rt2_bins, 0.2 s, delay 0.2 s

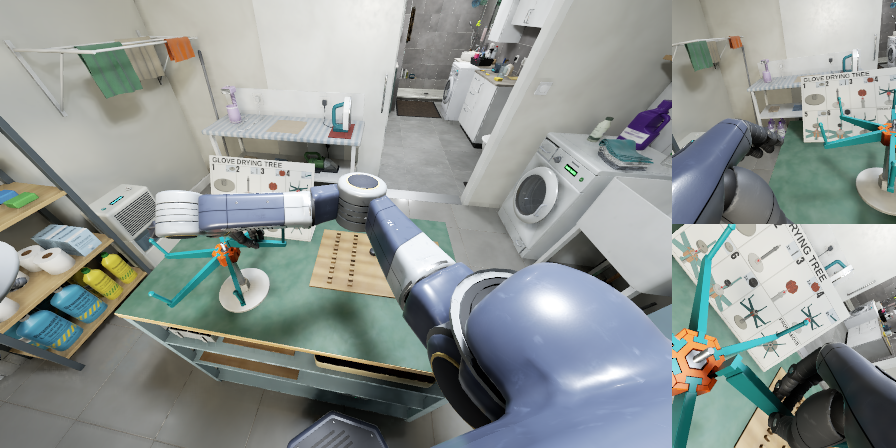R 547 -57 1100, -8 -25 -96, 87 -49 5, 4, tips 15 36 124, 23 55 125, 5 55 125, -10 43 56, -22 42 51. L 515 351 1168, 15 -58 -80, -92 21 -32, 96, tips 15 12 123, 21 -106 124, 4 -106 125, -13 -107 122, -28 -104 102. Base. Camera 107 -40 1531, 63 -36 -69, -50 -87 0

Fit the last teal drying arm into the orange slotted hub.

0 129 128 125 130 127 130 255 128 128 128 128 128 128 128 128 128 128 128 128 128 128 128 128 128 128 128 128 128 0 128 128 128 128 128 128 128 128 128 128 128 128 128 128 128 128 128 128
